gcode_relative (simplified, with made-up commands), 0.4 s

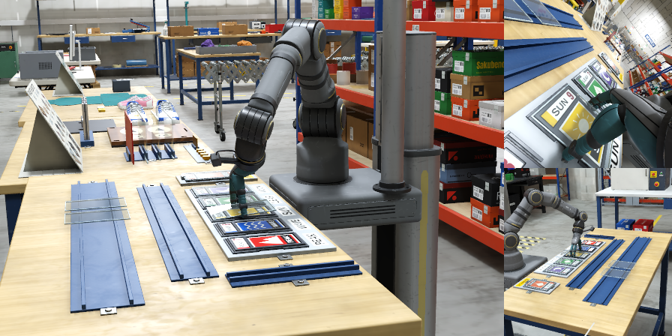R 328 265 15, 0 2 -100, -1 -100 -2, 80, tips 13 -8 104, 17 85 105, 4 84 105. Base. Camera 642 1800 423, -21 -96 -20, -97 22 -2

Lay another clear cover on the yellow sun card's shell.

G91 G1 X-0.3 Y-0.3 Z-1.4 A0.0 B0.0 C0.0 S80.3
M100 (thumb) 0.0 -5.8 -1.1
M100 (index) 0.2 4.0 -0.8
M100 (middle) -1.0 1.9 -0.1
